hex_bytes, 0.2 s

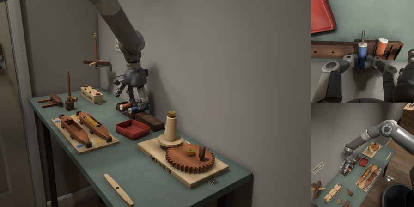R -66 396 1089, 8 99 15, -60 -7 80, 22, tips 0 -24 176, 30 124 157, 0 22 178, -30 124 157. Camera 454, 1 34 94, 100 -3 0

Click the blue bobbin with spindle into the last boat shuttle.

800800800800800800EA38008188008008008008007E0801800800800
